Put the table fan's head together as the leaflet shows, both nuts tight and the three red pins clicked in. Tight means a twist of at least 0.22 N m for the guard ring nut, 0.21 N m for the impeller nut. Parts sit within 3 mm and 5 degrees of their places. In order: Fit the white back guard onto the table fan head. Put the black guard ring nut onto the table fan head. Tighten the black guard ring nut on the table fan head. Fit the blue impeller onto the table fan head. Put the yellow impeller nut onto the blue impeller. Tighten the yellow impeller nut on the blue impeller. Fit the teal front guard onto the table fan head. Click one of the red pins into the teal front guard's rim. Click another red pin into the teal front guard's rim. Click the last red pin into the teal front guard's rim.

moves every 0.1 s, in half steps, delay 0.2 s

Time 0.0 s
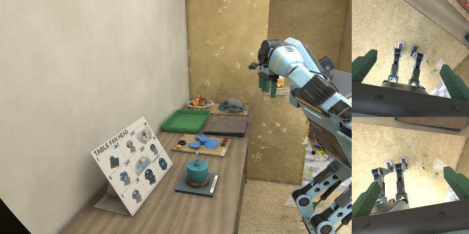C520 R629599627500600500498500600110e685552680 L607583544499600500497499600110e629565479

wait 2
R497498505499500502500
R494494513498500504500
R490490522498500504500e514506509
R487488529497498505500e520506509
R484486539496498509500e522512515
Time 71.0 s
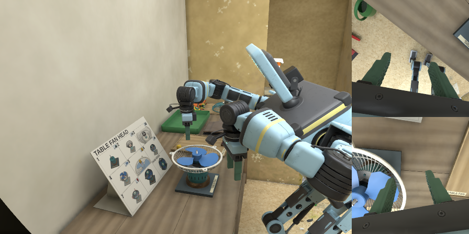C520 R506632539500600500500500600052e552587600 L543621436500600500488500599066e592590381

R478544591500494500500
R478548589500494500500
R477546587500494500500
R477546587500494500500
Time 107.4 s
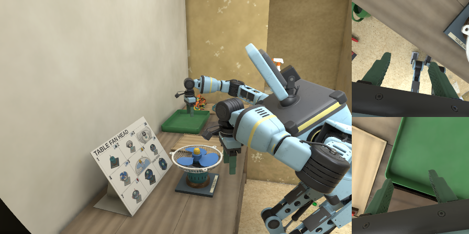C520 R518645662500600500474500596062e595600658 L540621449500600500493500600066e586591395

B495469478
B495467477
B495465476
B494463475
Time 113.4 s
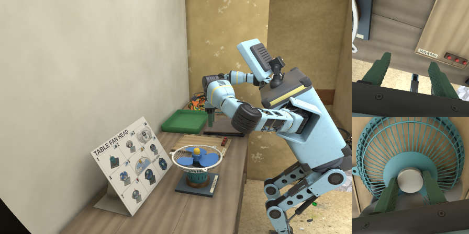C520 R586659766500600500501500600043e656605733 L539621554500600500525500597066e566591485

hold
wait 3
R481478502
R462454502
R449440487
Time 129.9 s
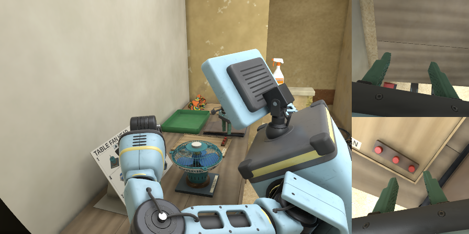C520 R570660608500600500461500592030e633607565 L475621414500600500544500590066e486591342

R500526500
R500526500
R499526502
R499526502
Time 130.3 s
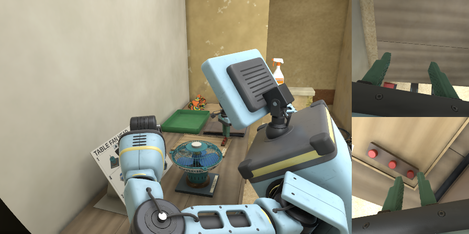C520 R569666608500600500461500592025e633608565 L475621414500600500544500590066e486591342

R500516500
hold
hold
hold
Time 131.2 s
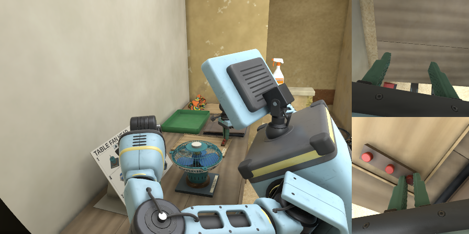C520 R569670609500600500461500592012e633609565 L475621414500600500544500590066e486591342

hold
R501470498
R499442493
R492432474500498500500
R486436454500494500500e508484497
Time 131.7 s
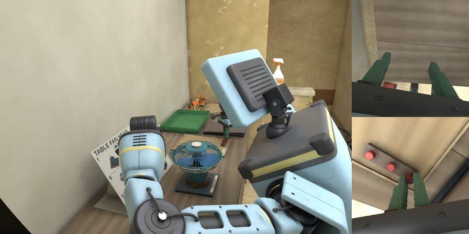C520 R569663608500600500461500592012e633608565 L475621414500600500544500590066e486591342

R478446433500492500500e508486497
R472456414500492500500e505490498
R471464405498490499500e501490498
R470462402498490499500
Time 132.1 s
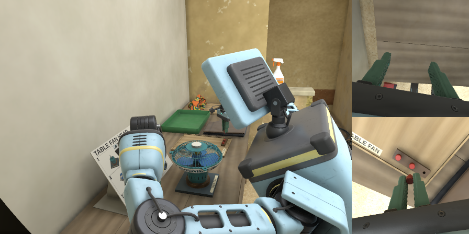C520 R564651594500600501457499590012e635605564 L475621414500600500544500590066e486591342

R470464404498490499500
R470464404498490499500
R470464404500490500500
R470464404500490500500
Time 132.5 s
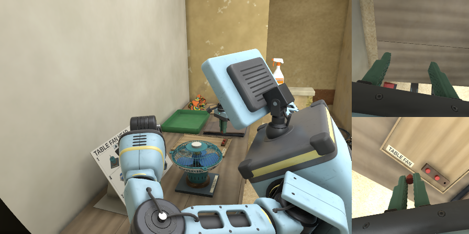C520 R557643573500600500450500587012e632603564 L475621414500600500544500590066e486591342

R468464403498490499500e461468499
R470464404498490499500e455462497
R470462404498492499500e453464496
R470462404498492499500e448464493
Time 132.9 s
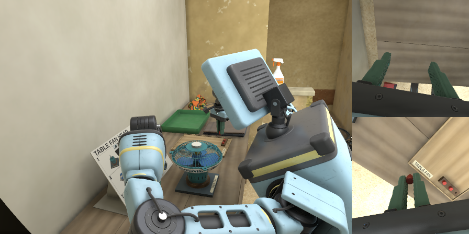C520 R550635552500600501444499583012e624596565 L475621414500600500544500590066e486591342

R470464404500490500500e445462490
R471466407499490502500e441464486
R475478420498492499500e446466484
R479492435498492499500
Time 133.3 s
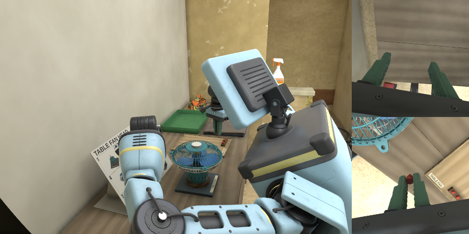C520 R543627531500600501438499579012e611588562 L475621414500600500544500590066e486591342

R486514458499494502500
R492530479499496502500
R497524492
hold
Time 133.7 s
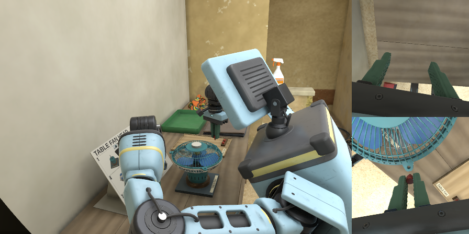C520 R539629521500600500435500576012e605586561 L475621414500600500544500590066e486591342

hold
hold
R499504502
R499508502
R502510501
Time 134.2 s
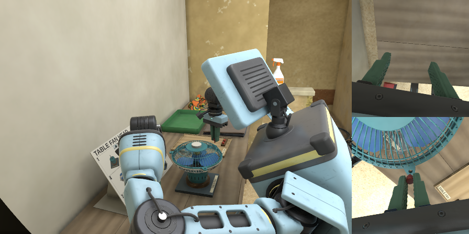C520 R539630521500600500435500576012e604586561 L475621414500600500544500590066e486591342

R502510501
R500512500
R500512500
R500510500
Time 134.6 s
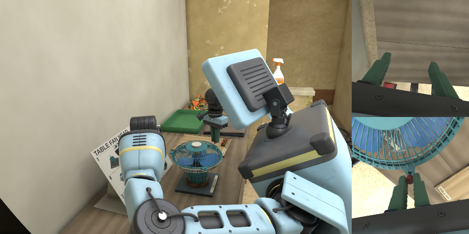C520 R539632521500600500435500576012e604587561 L475621414500600500544500590066e486591342

R500510500
R500508500
hold
hold
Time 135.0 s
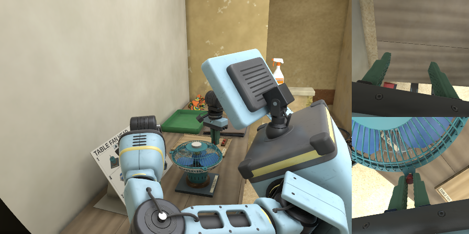C520 R539634521499600500435499576012e604588561 L475621414500600500544500590066e486591342

R500506500
R500510500
R500512500
hold
R501508498
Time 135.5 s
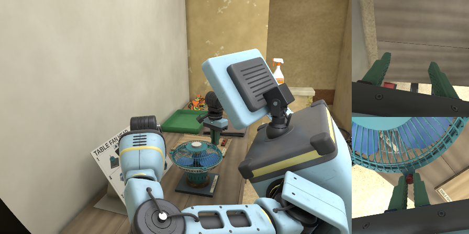C520 R539635521499600500435499576012e604588562 L475621414500600500544500590066e486591342

R501510498
R500512500
hold
hold
R501510498
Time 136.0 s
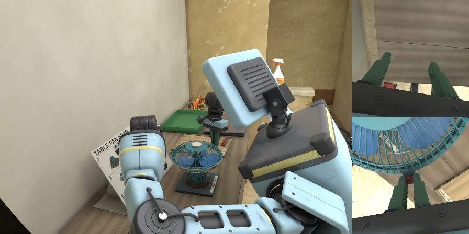C520 R539636521499600500435499576012e604589562 L475621414500600500544500590066e486591342

R501510498
hold
hold
R500500500
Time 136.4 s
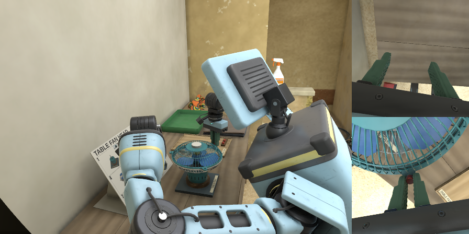C520 R539636521499600500435499576012e604589562 L475621414500600500544500590066e486591342

R500498500
hold
hold
R501498498500498500515
R501498498500498500513
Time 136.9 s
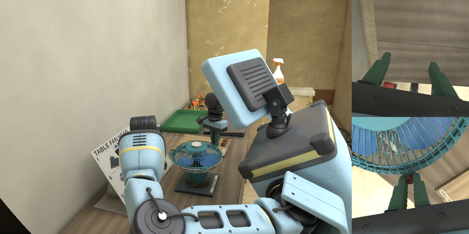C520 R539636521500600500435500576012e604589562 L475621414500600500544500590066e486591342

R500498500500500500500
hold
hold
hold
R503476504500506500500
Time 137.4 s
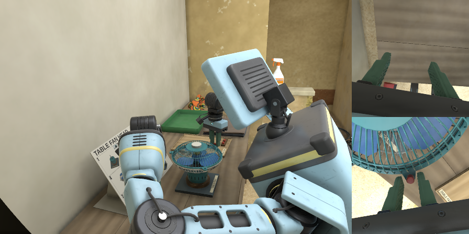C520 R539636521500600500434500575025e604589562 L475621414500600500544500590066e486591342

R504454511500512500500
R508458526500520500500
R514478542500524500500
R519502564500528500500
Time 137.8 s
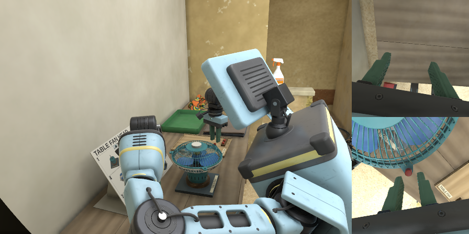C520 R540629523500600500441500581025e606587561 L475621414500600500544500590066e486591342

R524522582500530500500e554524512
R526534587500530500500
R527538590500532500500
R527540590500532500500
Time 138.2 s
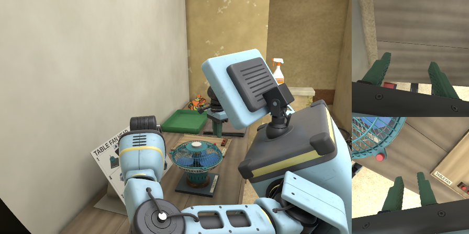C520 R545632540500600500460500592025e617592564 L475621414500600500544500590066e486591342

R527538590500532500500
R527538590501532498500
R526538591501530498500
R526538591500530500500e529516498
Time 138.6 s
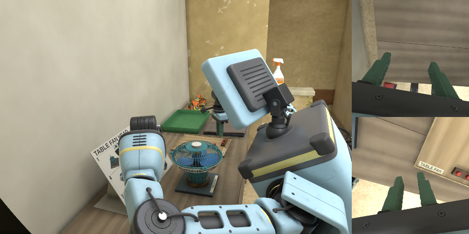C520 R552641560500600499484501599025e627600565 L475621414500600500544500590066e486591342

R525538589502532501500e528510497
R525538589502532501500
R527538590500532500500
R524538586500530500500
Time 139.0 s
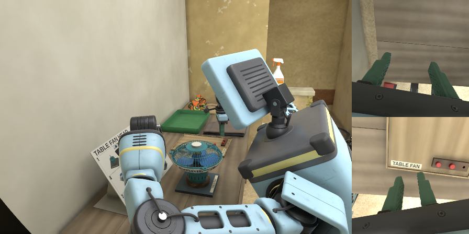C520 R558650580500600499508501600025e633604565 L475621414500600500544500590066e486591342

R522534581502528501500
R519526564502522501500
R514518546500516500500
R506510525500508500500
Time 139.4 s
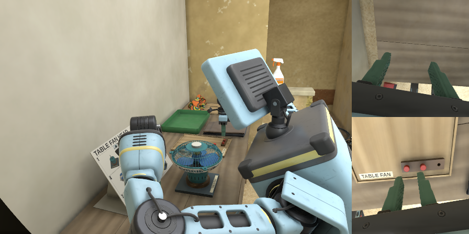C520 R564657597500600499529501596025e633606565 L475621414500600500544500590066e486591342

hold
R498498499502500501500
hold
R500504500
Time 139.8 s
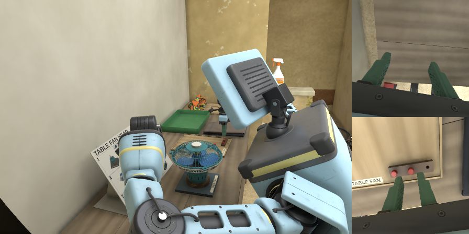C520 R565658600500600499532501595025e633606565 L475621414500600500544500590066e486591342

R499526502
R499546502
R500550500
R498542499
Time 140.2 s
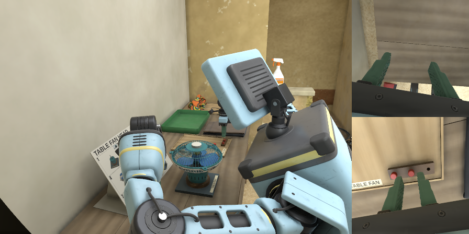C520 R565664600500600499532500595025e633607565 L475621414500600500544500590066e486591342

R500526500
hold
R500500500
hold
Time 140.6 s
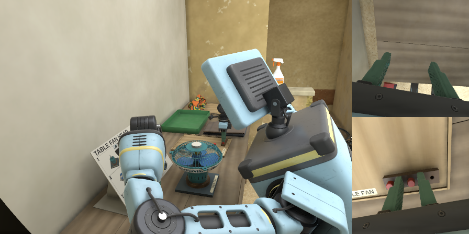C520 R565670600500600500532500595025e633609565 L475621414500600500544500590066e486591342

R500498500500502500475
R500500500
hold
hold
hold
